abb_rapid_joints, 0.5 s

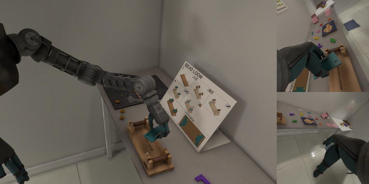R joints 45 42 -39 138 40 -110 60, 432 -155 298, 0 0 -100, 100 0 0, 96, tips 15 -12 123, 24 105 124, 6 106 125, -10 40 66. L joints 32 38 -16 82 47 -69 -10, 642 372 127, -1 2 -100, -96 30 1, 49, tips 14 -11 125, 23 -75 126, 6 -75 126, -10 -43 56. Torso joints 410. Base. Camera 971 -333 866, -43 71 -56, 85 52 0
T_ROB_R: MoveAbsJ [45.4,42.3,-39.2,138.1,40.2,-109.9,59.7], vmax, fine, tool0;
T_ROB_R: g_MoveTo 96.0;
T_ROB_R: Set_thumb [15.0,-12.3,123.0];
T_ROB_R: Set_index [23.7,105.4,124.3];
T_ROB_R: Set_middle [6.1,106.3,125.3];
T_ROB_R: Set_ring [-10.2,40.0,66.4];
T_ROB_L: MoveAbsJ [31.7,37.6,-16.3,81.6,47.0,-68.9,-10.1], vmax, fine, tool0;
T_ROB_L: g_MoveTo 48.7;
T_ROB_L: Set_thumb [14.2,-11.2,124.5];
T_ROB_L: Set_index [23.4,-74.9,125.6];
T_ROB_L: Set_middle [6.1,-74.8,125.6];
T_ROB_L: Set_ring [-10.0,-43.3,55.5];
Set_torso [409.6];
Set_base [0.0,0.0,0.0];

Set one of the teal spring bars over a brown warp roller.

T_ROB_R: MoveAbsJ [45.3,42.3,-39.1,138.1,40.2,-109.9,59.7], vmax, fine, tool0;
T_ROB_R: Set_thumb [14.9,-12.0,123.1];
T_ROB_R: Set_index [23.1,105.6,124.3];
T_ROB_R: Set_middle [5.9,106.3,125.3];
T_ROB_R: Set_ring [-10.2,40.0,66.3];
T_ROB_L: MoveAbsJ [44.7,28.8,-23.1,64.8,55.2,-70.1,-32.9], vmax, fine, tool0;
T_ROB_L: g_MoveTo 34.1;
T_ROB_L: Set_thumb [15.7,-30.9,122.4];
T_ROB_L: Set_index [22.7,-65.3,123.5];
T_ROB_L: Set_middle [5.5,-66.0,123.3];
T_ROB_L: Set_ring [-10.0,-43.3,55.6];
